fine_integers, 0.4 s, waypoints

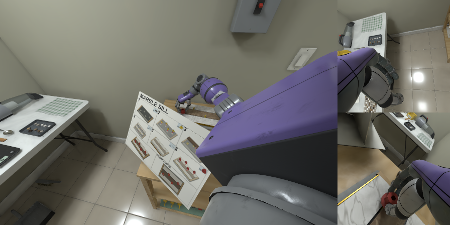R 440 -565 55, 0 0 -100, 74 68 0, 22, tips 15 28 124, 24 65 125, 6 66 125, -10 40 66. L 559 292 503, -37 21 -91, -79 44 42, 30, tips 15 -24 125, 23 -69 125, 6 -69 125, -10 -40 66. Base. Head -49 41. Camera 123 -63 547, 50 -56 -66, -75 -66 0
43993,-56515,5498,12644,28743,-73,2221,1496,2850,12362,2365,6540,12466,638,6602,12469,-979,4008,6552,55856,29241,50315,14565,-24753,-5485,2976,1519,-2437,12458,2338,-6907,12495,593,-6920,12518,-1012,-4018,6582,0,0,0,-8474,7213

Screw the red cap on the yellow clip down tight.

43989,-56559,5409,19643,24540,-88,256,1596,3750,12162,2342,5969,12357,638,6039,12319,-977,4010,6022,55866,29236,50313,14566,-24754,-5488,2969,1545,-2414,12472,2335,-6912,12493,589,-6937,12579,-1011,-4018,6591,-3,-2,0,-8448,7205
